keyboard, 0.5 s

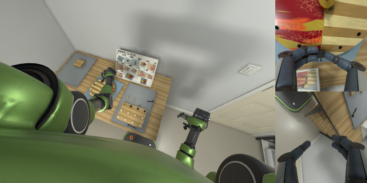R 357 850 181, -25 91 35, -52 -42 74, 56, tips 0 -37 145, 12 36 147, -12 36 147. L -309 926 595, -9 99 6, -87 -11 48, 14, tips 0 16 128, 12 -15 130, -12 -15 130. Base. Camera 1828, 0 89 46, 100 0 0

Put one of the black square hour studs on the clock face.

L> f6 w1 x14
